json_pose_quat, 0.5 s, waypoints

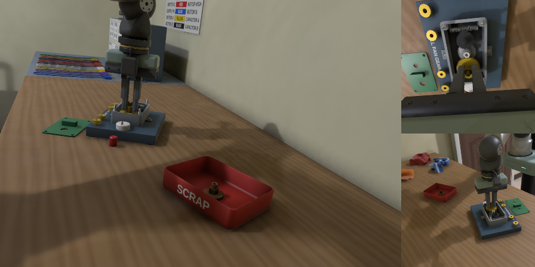R 605 320 63, 0 0 -100, 91 -41 0, 13. Camera 449 -385 256, 42 85 -32, 91 -40 14
{"arm": {"position": [0.605, 0.320, 0.063], "rotation": [0.001, 0.839, 0.544, 0.000], "gripper": 0.013}}

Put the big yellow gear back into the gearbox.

{"arm": {"position": [0.605, 0.320, 0.058], "rotation": [0.000, 0.838, 0.546, 0.002], "gripper": 0.000}}
